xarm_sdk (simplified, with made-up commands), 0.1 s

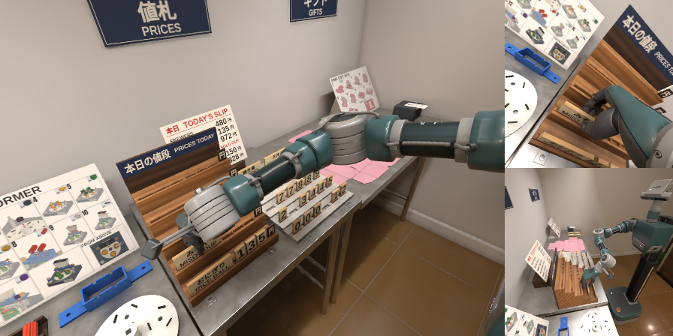R 548 198 75, 9 0 -100, 100 -2 9, 13, tips 15 32 125, 24 61 125, 6 61 125, -10 40 59, -22 40 53. Base. Camera 152 292 519, 68 -49 -54, -63 -77 -9
arm.set_servo_cartesian([547.7, 198.2, 75.3, 174.6, 0.1, 89.0])
arm.set_gripper_position(119)
arm.move_thumb(14.7, 32.1, 124.6)
arm.move_index(24.2, 60.5, 125.2)
arm.move_middle(6.1, 60.6, 125.3)
arm.move_ring(-9.7, 40.2, 59.4)
arm.move_little(-22.0, 40.5, 53.2)
base.move(0.0, 0.0, 0.0)

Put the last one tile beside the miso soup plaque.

arm.set_servo_cartesian([547.8, 197.8, 79.9, 174.6, 0.1, 89.0])
arm.set_gripper_position(124)
arm.move_thumb(14.8, 31.9, 124.6)
arm.move_index(24.2, 60.9, 125.2)
arm.move_middle(6.1, 61.4, 125.3)
arm.move_ring(-9.8, 40.8, 62.2)
arm.move_little(-22.1, 40.5, 57.2)
base.move(0.1, -0.2, 0.0)
